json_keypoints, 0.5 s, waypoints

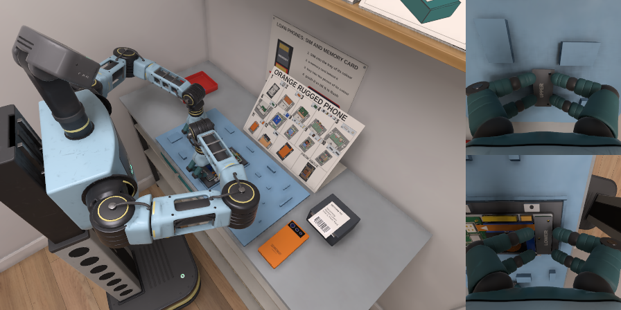R 362 2 40, 0 -1 -100, -98 -20 0, 22, tips 19 -19 109, 19 19 109, -19 19 109, -19 -20 109. L 414 216 9, 0 0 -100, -98 -21 0, 18, tips 19 17 109, 19 -17 109, -19 -17 109, -19 17 109. Base. Camera 175 -588 900, 28 56 -78, 90 -44 1
{"right": {"points": [361.5, 3.0, 160.5, 382.4, 6.7, 40.5, 341.0, -1.9, 40.5], "thumb": [18.6, -19.0, 109.4], "index": [18.6, 19.4, 109.0], "middle": [-18.6, 19.3, 108.6], "ring": [-18.6, -19.6, 109.1]}, "left": {"points": [413.9, 216.0, 128.8, 395.6, 212.0, 8.8, 432.3, 219.9, 8.8], "thumb": [18.6, 16.6, 108.8], "index": [18.6, -17.1, 109.2], "middle": [-18.6, -17.1, 109.2], "ring": [-18.6, 16.6, 108.9]}, "base": [0.0, 0.0, 0.000]}

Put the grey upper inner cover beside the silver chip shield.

{"right": {"points": [361.5, 2.9, 160.5, 382.3, 6.5, 40.5, 341.0, -2.0, 40.5], "thumb": [18.6, -19.8, 109.2], "index": [18.6, 19.5, 108.9], "middle": [-18.6, 20.1, 109.1], "ring": [-18.6, -19.8, 109.6]}, "left": {"points": [413.9, 216.0, 139.8, 402.9, 213.6, 19.8, 425.0, 218.4, 19.8], "thumb": [18.5, 12.1, 106.1], "index": [18.6, -9.7, 104.8], "middle": [-18.6, -9.7, 104.8], "ring": [-18.6, 9.6, 104.9]}, "base": [-0.2, 0.0, 0.000]}
